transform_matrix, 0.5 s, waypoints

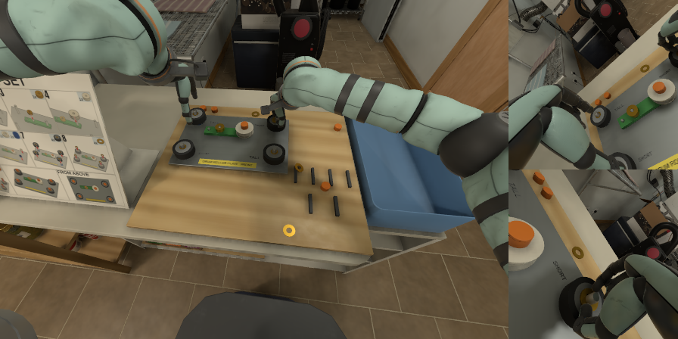R 651 12 50, 0 0 -100, 94 34 0, 12, tips 14 22 91, 15 55 92, 5 38 54. L 529 198 183, 0 0 -100, -99 -17 0, 51, tips 13 4 104, 13 -81 106, 5 -37 63. Base. Head 7 42. Camera 195 12 445, 56 9 -82, 12 -99 -3
right matrix: -0.338 0.941 0.000 0.651 0.941 0.338 0.002 0.012 0.001 0.001 -1.000 0.050; gripper: 0.012; thumb: 0.014 0.022 0.091; index: 0.015 0.055 0.092; middle: 0.005 0.038 0.054
left matrix: 0.171 -0.985 0.003 0.529 -0.985 -0.171 -0.001 0.198 0.002 -0.003 -1.000 0.183; gripper: 0.051; thumb: 0.013 0.004 0.104; index: 0.013 -0.081 0.106; middle: 0.005 -0.037 0.063
base: 0.000 0.000 0.000
head: 0.127 0.730

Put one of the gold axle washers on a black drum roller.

right matrix: -0.338 0.941 0.000 0.651 0.941 0.338 0.001 0.012 0.001 0.000 -1.000 0.049; gripper: 0.021; thumb: 0.013 0.014 0.092; index: 0.014 0.063 0.091; middle: 0.005 0.038 0.055
left gripper: 0.029; thumb: 0.012 -0.009 0.095; index: 0.013 -0.069 0.095; middle: 0.005 -0.037 0.062
